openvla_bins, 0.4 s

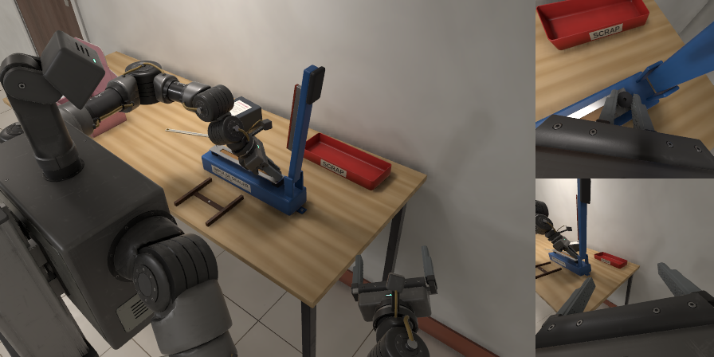R 230 149 825, 18 -58 79, 91 -20 -36, 110. L 25 -17 1277, 65 52 56, 17 62 -76, 25. Base. Camera 1683, -6 -77 -64

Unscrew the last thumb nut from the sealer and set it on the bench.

128 128 128 128 128 128 255 128 126 127 128 128 128 0 128 128 128
